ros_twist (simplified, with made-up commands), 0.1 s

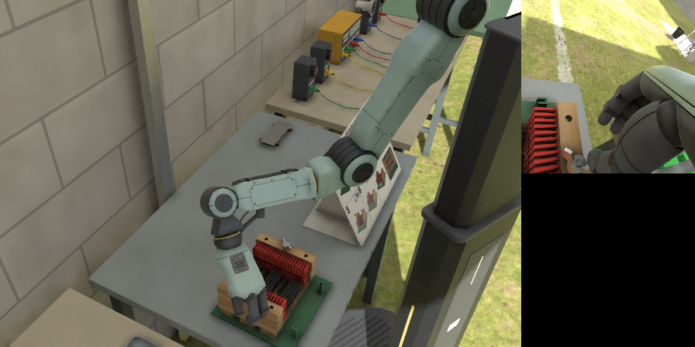R 53 530 950, 0 0 -100, -98 18 0, 35, tips 23 31 148, 31 85 150, 8 85 150, -13 49 80. Base. Camera -558 935 1942, 63 -45 -63, -57 -82 1

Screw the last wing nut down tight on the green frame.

twist: {linear: {x: 0.066, y: -0.065, z: -0.002}, angular: {x: -0.02, y: 0.00, z: 0.26}}
gripper: {position: 0.037}
thumb: {thumb_x: -0.012, thumb_y: -0.006, thumb_z: -0.002}
index: {index_x: 0.000, index_y: 0.000, index_z: 0.000}
middle: {middle_x: 0.000, middle_y: 0.000, middle_z: 0.000}
ring: {ring_x: 0.000, ring_y: 0.000, ring_z: 0.000}
cmd_vel: {linear: {x: 0.000, y: 0.000}, angular: {z: 0.00}}
